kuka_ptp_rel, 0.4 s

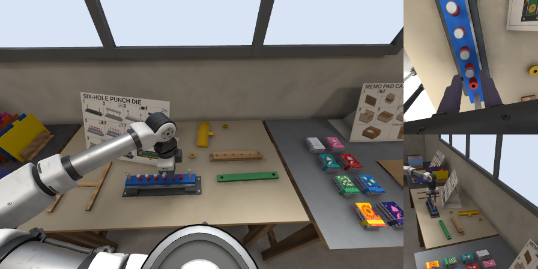R joints -86 98 86 136 82 87 40, 559 99 114, 0 0 -100, 100 0 0, 28. Torso joints 618. Base. Camera 251 -2 612, 71 -2 -71, -3 -100 0

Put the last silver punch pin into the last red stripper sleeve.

PTP_REL {A1 11.95, A2 4.08, A3 -4.41, A4 -3.13, A5 -6.08, A6 0.89, A7 -9.45}
GRIP(34.5)
